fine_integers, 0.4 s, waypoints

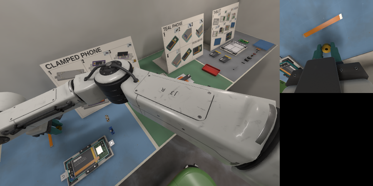R 833 404 34, 1 0 -100, 97 -26 0, 26. Base. Head -35 55. Camera 501 154 517, 47 -33 -82, -57 -82 0
83266,40357,3408,24920,19115,93,2646,0,0,0,-6109,9611

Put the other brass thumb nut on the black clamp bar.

82370,34921,10413,23773,20518,136,0,-6,7,0,-6111,9608
